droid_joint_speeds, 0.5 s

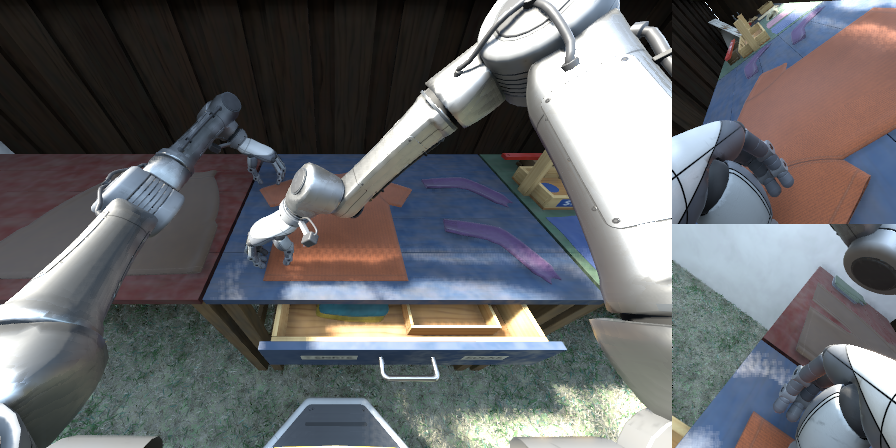R joints 116 27 -124 111 4 1 102, 455 151 853, -1 2 -100, 0 100 2, 40, tips 14 23 134, 25 79 136, 7 79 135, -11 79 132. L joints 71 35 -35 45 92 -88 -66, 793 235 853, 0 -1 -100, -10 99 -1, 44, tips 14 -21 134, 25 -80 135, 6 -81 135, -11 -82 131. Torso joints 601. Base. Head 0 45. Camera 138 1 1302, 70 0 -71, 0 -100 0

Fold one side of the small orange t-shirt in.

[-0.04, -0.01, 0.00, -0.01, -0.01, -0.02, -0.01, 0.61, 0.000, 0.000, 0.000, 0.000, 0.000, 0.000, 0.000, 0.000, 0.000, 0.000, 0.000, 0.000, -0.01, -0.01, 0.00, -0.01, -0.01, 0.02, -0.02, 0.58, 0.000, 0.000, 0.000, 0.000, 0.000, 0.000, 0.000, 0.000, 0.000, 0.000, 0.000, 0.000, 0.000, 0.000, 0.000, 0.000, 0.00, 0.00]
